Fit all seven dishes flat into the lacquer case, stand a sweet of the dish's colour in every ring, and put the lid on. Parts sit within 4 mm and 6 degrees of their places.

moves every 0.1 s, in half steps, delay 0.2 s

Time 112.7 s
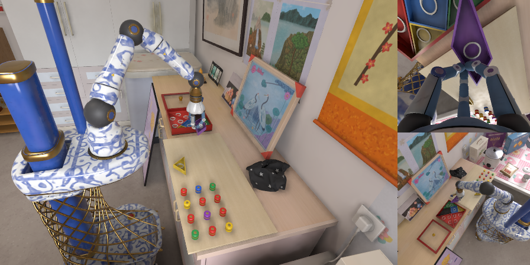C534 R501656504501600499569498427000t500495646i508506646m495504646e434548494

R505508631504496499500e500556549
R505508617
R503510597502498498500
R503510566502498498500
R502508538
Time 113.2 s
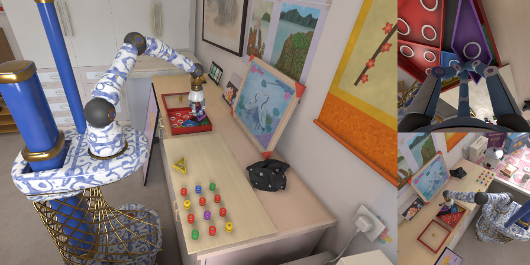C534 R502658537502600499570498429000t500495646i508506646m495504646e434562506

R502504514
R501500504
hold
R502498500502500500500
hold
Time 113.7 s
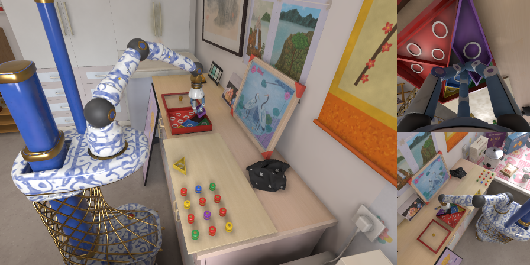C534 R502659545503600499571498430000t500495646i508506646m494504646e435565508

hold
hold
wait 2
R500500498502498500500
R497502496502496498500
R497506496504496497500
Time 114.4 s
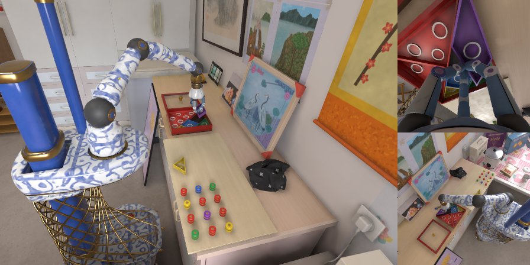C534 R502660545503600501571498430000t500495646i508506646m494504646e435565507

R497512496
R500522498
R500528500
R502530502
R502530502
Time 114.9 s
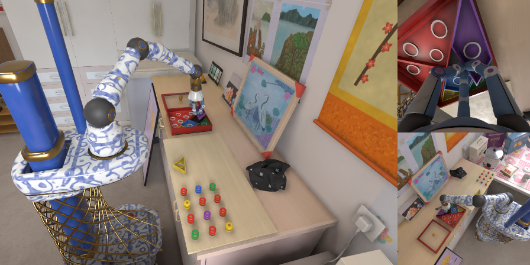C534 R502664544504600502573499431000t500495646i508506646m494504646e435566508

R502530502
R500526500
R500516500
R498508498
hold
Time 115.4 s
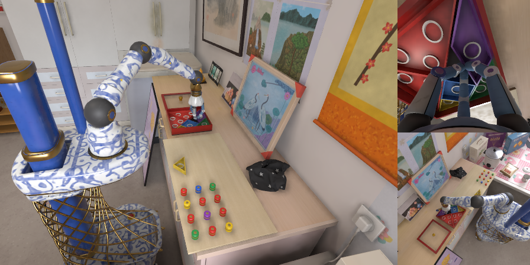C534 R502671544504600502573499431000t500495646i508506646m494504646e437569509

R500500500
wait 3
Rt500511494i486491491m513492491
Rt500500499i499500500m501500500
Rt500499500i501500500m499500500
Rt500499500i501501500m499501500
Rt500499499i501501499m499501499
Rt500498499i501501499m498501499
Rt500490500i507503499m493504500
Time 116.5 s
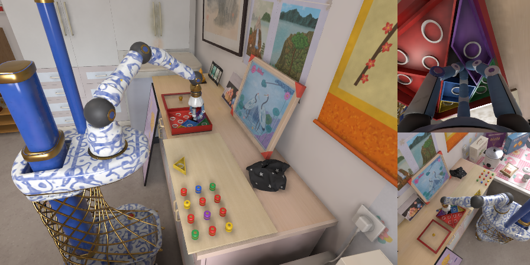C534 R502672544504600502573499431004t500493646i511507647m492505646e437569509

Rt500488501i507503500
Rt500492501i505502501
Rt500498501i500500501
R500494500t500501500i498499500
R500486500m499500500
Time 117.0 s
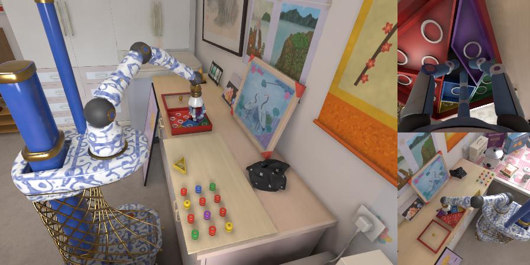C534 R502672544504600502573499431021t500482647i517510647m486509646e437570509

R500468500
R500448498
R498446490500496500500
R496464474500494500500
R496482448498488500500e489466482
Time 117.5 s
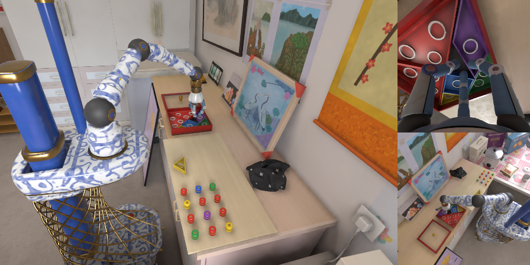C534 R502662544504600503573499432019t500483647i515509646m485509646e435564507

R493492416498480500500e493456471
R491498392498472500500e499446458
R490500374496468501500
R489500366496468501500
R488500364496468503500
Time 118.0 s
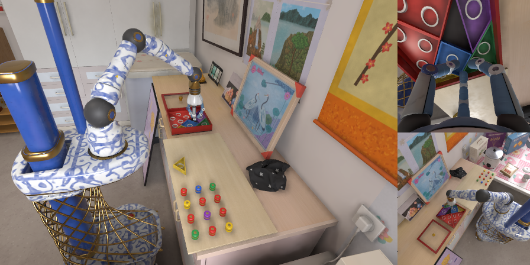C534 R500660520504600503586498448019t500483647i515509646m485509646e434551497

R486498364496466503500
R487498366496466501500
R489500366496466501500
R489502366496468503500e519474440
R488504362496466503500
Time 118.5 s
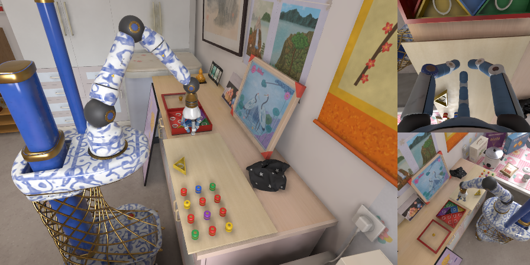C534 R496660485502600502597498477019t500483647i515509646m485509646e439538478

R488506364496466501500
R490508372496470501500
R490508386496472503500
R494508412496478503500
R495508446496488501500
